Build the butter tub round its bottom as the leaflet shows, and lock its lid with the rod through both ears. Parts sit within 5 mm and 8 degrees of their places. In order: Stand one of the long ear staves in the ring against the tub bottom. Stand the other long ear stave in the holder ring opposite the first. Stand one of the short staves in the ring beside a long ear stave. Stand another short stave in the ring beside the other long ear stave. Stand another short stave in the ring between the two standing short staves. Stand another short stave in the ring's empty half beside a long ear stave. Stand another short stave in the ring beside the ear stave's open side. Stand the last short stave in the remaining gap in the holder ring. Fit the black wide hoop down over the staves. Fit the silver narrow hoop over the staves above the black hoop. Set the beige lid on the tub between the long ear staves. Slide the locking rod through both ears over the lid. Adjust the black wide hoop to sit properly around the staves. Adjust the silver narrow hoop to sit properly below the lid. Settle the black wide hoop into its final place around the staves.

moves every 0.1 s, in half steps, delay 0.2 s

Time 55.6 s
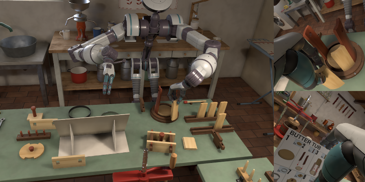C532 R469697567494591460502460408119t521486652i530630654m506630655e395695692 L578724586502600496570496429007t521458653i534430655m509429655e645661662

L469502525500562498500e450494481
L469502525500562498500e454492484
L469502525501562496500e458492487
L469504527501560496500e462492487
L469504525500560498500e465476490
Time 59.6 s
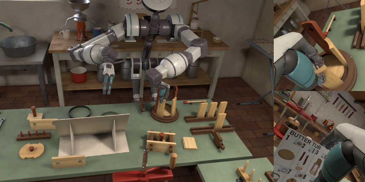C532 R469696567495591460502460409119t521486652i530630654m506630655e394695692 L559734603501600497441498419007t522458653i533430655m509429654e620656654

Lt500501500i500499500m500499500
hold
Li499499500m500499500
Lt500500499i500499500m500499500
Lt500503500i500496500m500496500
Lt500507499i500489499m500491499
Lt500508500
Lt500504500i500494500m500495500
Lt500500501
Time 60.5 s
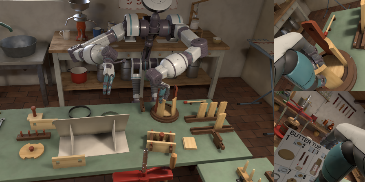C532 R469697567495591460502460409119t521486652i530630654m506630655e394695692 L559735603501600497441498419025t521465653i533420654m509420654e620656654

hold
L500492500
L500470500t500499500
L504452499500494500500e503452505
L515454496500476500500e507448505
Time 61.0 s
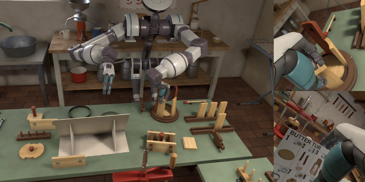C532 R469697567495591460502460409119t521486652i530630654m506630655e394695692 L559734603501600497441498419026t522466654i533418655m509419654e620656654

L526468492500458502500e521468508
L532484489500444502500e533500508
L537486484500440502500e535508506
L538488482502438502500e537510509
L538490482502440502500t500501500m500499500e541510511
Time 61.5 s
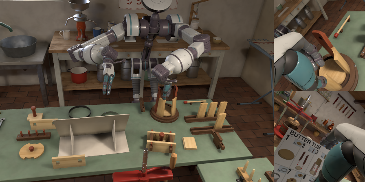C532 R469697567495591460502460409119t521486652i530630654m506630655e394695692 L564725601501600496468497405026t522465654i533419655m509419654e624648656

L537492484500440502500e545508512
L539494486500440500500e548506515
L539492486500440502500e554504518
L539494485500440502500i500499500e557504522
L541496485500438502500e563504525
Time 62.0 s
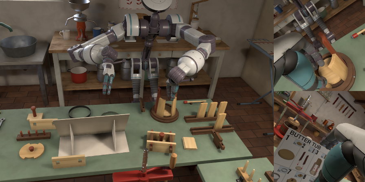C532 R469696567495591460502460409119t521486652i530630654m506630655e394695692 L574722597503600498525497403027t521466654i533419655m509418654e637650659

L541496487500438502500e564502527
L542496491500440502500e569502532
L542496491498440502500e571498537
L542500493498440502500e572496541
L542498493498440502500t500501500i500499500m500499500e572494543
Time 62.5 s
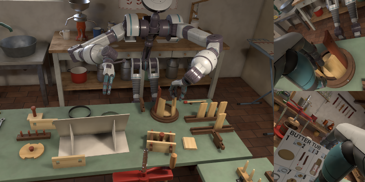C532 R469697567495591460502460409119t521486652i530630654m506630655e394695692 L585722594504600499571497430028t521466654i533418655m509418654e652651666

L541500495498440502500e571496545
L541502497498440502500e571494549
L543500499498440502500m500499500e570488553
L542502501498440502500t500501500e568488554
L542504501498440502500e563486556
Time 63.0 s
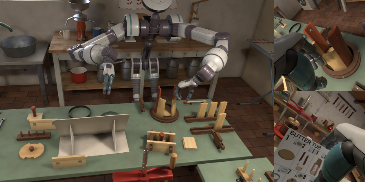C532 R469696567495591460502460409119t521486652i530630654m506630655e394695692 L594722593505600500595496470030t521467654i533417655m509417654e666649675

L542502501498440502500i500499500m500499500e559480557
L542502503498440502500e553474556
L542504505498440502500t500501500e549474555
L542502505498440502500e543466554
L541504507498440502500e536458551
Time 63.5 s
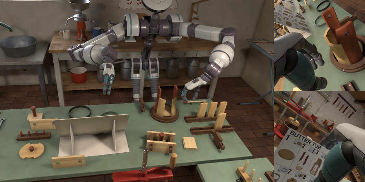C532 R469696567495591460502460409119t521486652i530630654m506630655e394695692 L605723593504600502596496528032t521468654i533416655m509416655e683643691

L539506509498440500500e529456546
L539504509498440500500t500501500i500499500m500499500e521446542
L539506511500440500500e519458540
L541502511498440500500e523476541
L538506513500440500500e530508538
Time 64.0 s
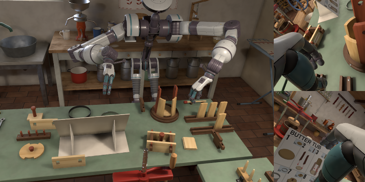C532 R469697567495591460502460408119t521486652i530630654m506630655e394695692 L614724595502600504572496569033t521469654i533415655m509415655e688634700

L540508513500440498500e531518534
L540506513500440498500e521508528
L538506513498440498500t500501500i500499500m500499500e513498520
L536506514498440498500e506492513
L534508516500442498500e505496509
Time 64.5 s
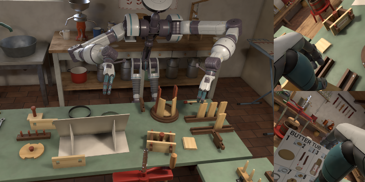C532 R469696567495591460502460409119t521486652i530630654m506630655e394695692 L625725598500600505522495597034t521469654i533415655m509415655e695633710

L532506516500448498500e501496504
L526506513500458498500
L515504507500476498500
hold
L500500500
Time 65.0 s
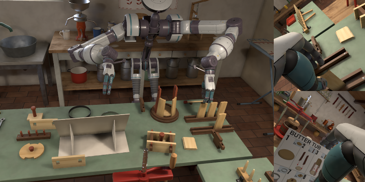C532 R469697567495591460502460409119t521486652i530630654m506630655e394695692 L632727601498600504483496598035t521470654i533414655m509414655e696633712

hold
Lt500498500i500502500m500501500
L500508500500500498500m500502500
L500520500500498498500i500503500m500501500e503518494
L500534500
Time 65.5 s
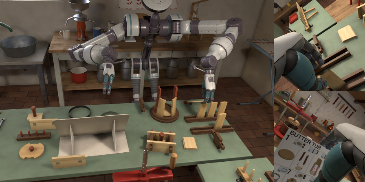C532 R469696567495591460502460409119t521486652i530630654m506630655e394695692 L632727601499600504483496598033t521469654i533415655m509415655e696633711

L502542500t501495499i500504499m500502499
L502538500t500497500i500502500m500502500
L500538502t500496499i500503499
L500524500t500501500i500501500m500499500
L500512500t500498500i500504500m500503500
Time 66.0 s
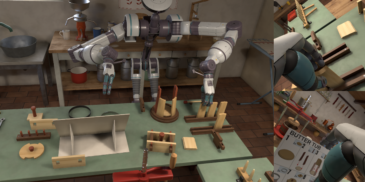C532 R469696567495591460502460409119t521486652i530630654m506630655e395695691 L632735601500600505482495598027t522465653i533419655m509417654e696638710

Lt500497500i500504500m500505500
Li500505500m500505500
Lt500496500i500505500m500505500
Lt500497500i500505500m500505500
Lt500497500i500505500m500505500
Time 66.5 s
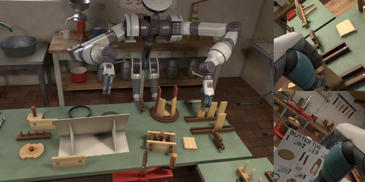C532 R469697567495591460502460409119t521486652i530630654m506630655e394695692 L632737601499600505482495598018t522461653i533425655m509422654e696640709

Lt500496500i500505500m500505500
Li500505500m500505500
Lt500499500i500502500m500501500
Lt501490497i499505498m499504498
Lt502481493i498508496m499507496
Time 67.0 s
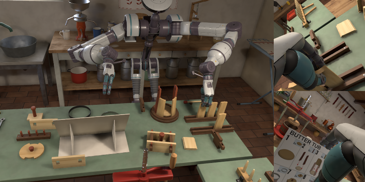C532 R469697567495591460502460409119t521486652i530630654m506630655e394695692 L632737601500600504482496598011t522460654i534430655m509427655e696640709

Lt502476491i498511495m499510495
Lt502478492
Lt502478492i498512495m499511495
Li498512496
hold
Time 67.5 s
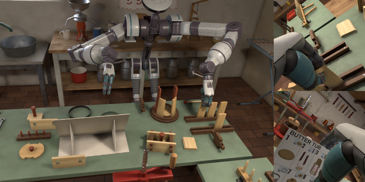C532 R469697567495591460502460409119t521486652i530630654m506630655e394695692 L632738601500600504482496598008t522457653i534430654m509428654e696640709

hold
L500476500
L498454500500502500500e501478508
L486452498500516500500e500472510
L474472499502534500500
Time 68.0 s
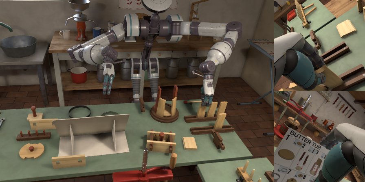C532 R469697567495591460502460409119t521486652i530630654m506630655e394695691 L632733601499600504482496598008t522457653i534430655m509428654e696638710

L466484496500548500500
L464496496500556500500
L463496493500558500500e495496493
L461492493500558500500
L460494495500558502500
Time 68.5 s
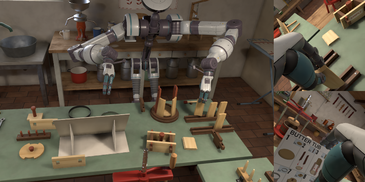C532 R469697567495591460502460409119t521486652i530630654m506630655e394695692 L625729601502600505522495598008t522457653i534430655m509428654e696636710

L460496495500558502500
L461496493502558502500
L461496493502560500500
L461496493502560500500e483534467
L461496493500558500500e480534464
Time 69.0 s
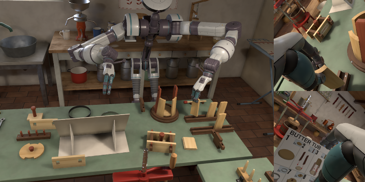C532 R469696567494591460502460409119t521486652i530630654m506630655e394694692 L615727599504600503566495575008t522457653i534430655m509428654e693640705

L459496493500558500500e476534461
L461498493502558500500e471538456
L461498493502558500500e464538449
L461496493502558500500e460532448
L459496493502558500500e454524447
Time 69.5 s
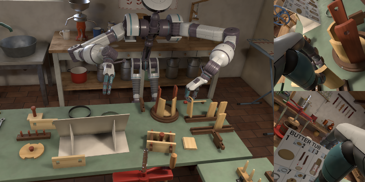C532 R469696567494591460502460409119t521486652i530630654m506630655e395695692 L606726598505600501593495537008t522457653i534430655m509428654e689647697

L459494491500558500500e447518444
L459496491500558498500i497513495e441514443
L461498491500558498500e439516443
L461500493502558498500e433512442
L461500491502558498500e429508443
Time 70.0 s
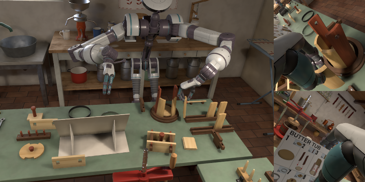C532 R469696567494591460502460409119t521486652i530630654m506630655e395694692 L596725596504600499599496487008t522457653i534430655m509428654e677653684

L459494491500558498500e424500444
L461498493500558498500
L461498493501558496500
L461500493501558496500
L460502497501558496500e422498458
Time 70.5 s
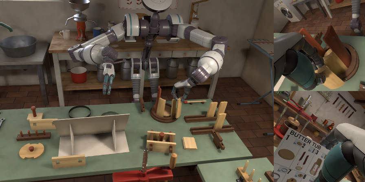C532 R469697567494591460502460409119t521486652i530630654m506630655e395695692 L585724593502600497577496437008t522457653i534430655m509428654e657656669

L459502501500558498500e427492465
L460500507499558496500e432490470
L461500512499558496500e439494475
L469502513499550496500e452496482
L476504512500540498500e464496486
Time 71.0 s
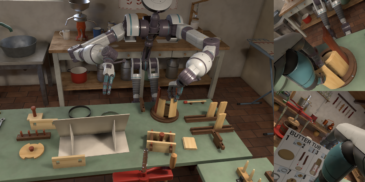C532 R469696567494591460502460409119t521486652i530630654m506630655e395695692 L575724594501600495537496407008t522457653i534430655m509428654e640656660

L489500506500524498500
L495502503
hold
hold
hold
